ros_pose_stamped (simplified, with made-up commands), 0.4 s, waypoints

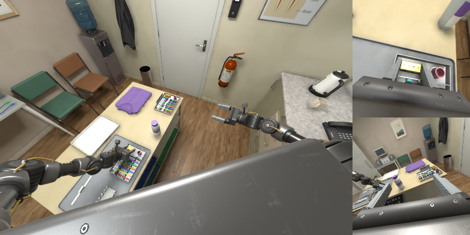R 478 -377 298, 69 71 -16, 70 -70 -14, 110. L 493 231 39, 50 -40 -77, -63 -78 0, 50. Base. Camera 119 -19 882, 54 -15 -83, -26 -96 0
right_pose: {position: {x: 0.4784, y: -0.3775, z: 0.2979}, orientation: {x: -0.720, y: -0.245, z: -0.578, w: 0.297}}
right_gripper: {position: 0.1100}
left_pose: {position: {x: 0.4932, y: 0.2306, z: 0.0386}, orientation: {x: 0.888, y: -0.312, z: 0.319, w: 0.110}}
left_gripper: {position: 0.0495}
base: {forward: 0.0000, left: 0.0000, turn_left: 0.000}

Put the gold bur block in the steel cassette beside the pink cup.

right_pose: {position: {x: 0.4785, y: -0.3776, z: 0.2978}, orientation: {x: -0.720, y: -0.245, z: -0.578, w: 0.297}}
left_pose: {position: {x: 0.4927, y: 0.2309, z: 0.0353}, orientation: {x: 0.887, y: -0.314, z: 0.320, w: 0.111}}
left_gripper: {position: 0.0395}
